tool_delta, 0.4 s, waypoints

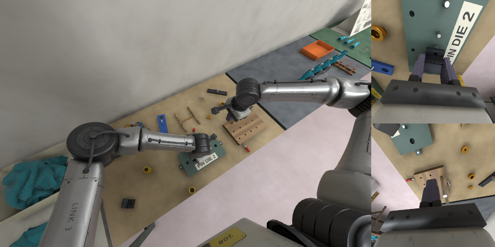R 213 504 294, 0 100 0, -41 0 91, 0. L 56 630 145, 0 100 0, 51 0 -86, 36. Base. Head -24 62. Camera 700, 0 89 46, 100 0 0

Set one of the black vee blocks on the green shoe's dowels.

R500500500500500499500 L500500506500500498464 B499500500
